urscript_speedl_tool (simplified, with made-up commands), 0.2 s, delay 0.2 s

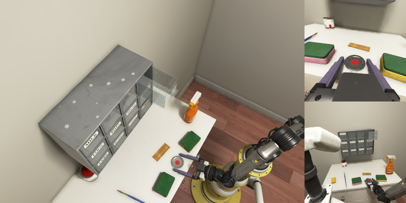R 138 1078 307, -85 36 40, 42 0 91, 70. Camera 1090, 1 85 52, 100 -1 0

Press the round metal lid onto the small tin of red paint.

speedl(in_tool([0.143, -0.026, 0.002, -0.07, 0.09, 0.03]), a=5)
rq_move(64)
